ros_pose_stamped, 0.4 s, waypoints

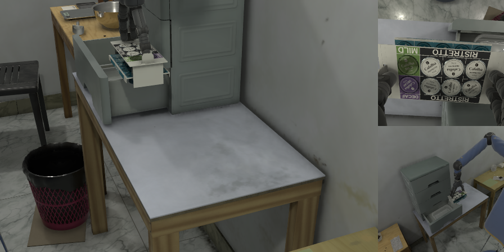R 664 -33 240, 7 -1 -100, 5 100 0, 149, tips 0 -84 179, 15 87 179, -15 87 179. Base. Camera 224 -1342 695, 37 81 -46, 91 -42 0
pose: {position: {x: 0.6637, y: -0.0326, z: 0.2401}, orientation: {x: 0.027, y: 0.999, z: -0.003, w: 0.034}}
gripper: {position: 0.1488}
thumb: {thumb_x: 0.0000, thumb_y: -0.0841, thumb_z: 0.1789}
index: {index_x: 0.0152, index_y: 0.0873, index_z: 0.1793}
middle: {middle_x: -0.0152, middle_y: 0.0871, middle_z: 0.1791}
base: {forward: 0.0000, left: 0.0000, turn_left: 0.000}

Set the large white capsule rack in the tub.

pose: {position: {x: 0.6675, y: 0.0689, z: 0.2408}, orientation: {x: 0.027, y: 0.999, z: -0.001, w: 0.034}}
gripper: {position: 0.1523}
thumb: {thumb_x: 0.0000, thumb_y: -0.0949, thumb_z: 0.1744}
index: {index_x: 0.0152, index_y: 0.0981, index_z: 0.1747}
middle: {middle_x: -0.0152, middle_y: 0.0920, middle_z: 0.1773}
